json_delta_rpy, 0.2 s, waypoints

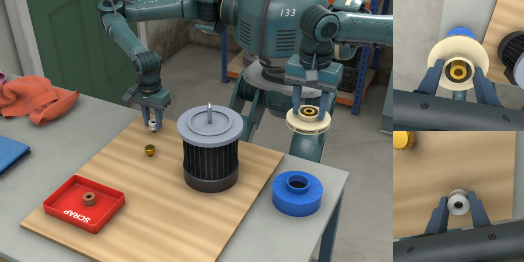R 397 -245 50, 0 0 -100, 1 -100 0, 31. L 498 254 299, 0 0 -100, 0 -100 0, 47. Base. Camera 1435 504 936, -70 -41 -59, -48 88 -3

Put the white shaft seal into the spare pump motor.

{"right": {"position": {"x": 15.9, "y": 39.5, "z": 89.6}, "rotation": {"roll": 0.1, "pitch": -0.1, "yaw": 0.1}, "grip": 0.00}, "left": {"position": {"x": 0.1, "y": -0.2, "z": 0.7}, "rotation": {"roll": 0.2, "pitch": 0.0, "yaw": 0.1}, "grip": 0.34}, "base": {"forward": -0.6, "left": 0.1, "turn_left": 0.0}}
